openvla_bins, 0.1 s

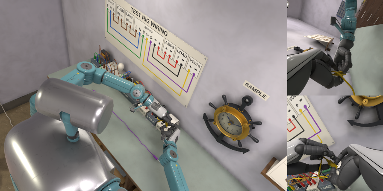R 117 157 1204, -46 -46 76, 89 -24 39, 2, tips 18 34 106, 19 57 108, 7 45 64. L 119 140 1184, 47 64 61, -64 -23 73, 13, tips 15 -27 124, 15 -66 125, 6 -44 74. Base. Camera 1136, 13 -67 -73

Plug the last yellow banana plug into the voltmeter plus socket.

128 128 128 128 128 128 0 128 128 128 128 128 128 128 128 128 128 128 128 127 126 132 30 128 126 128 128 130 128 128 128 128 128 128 128
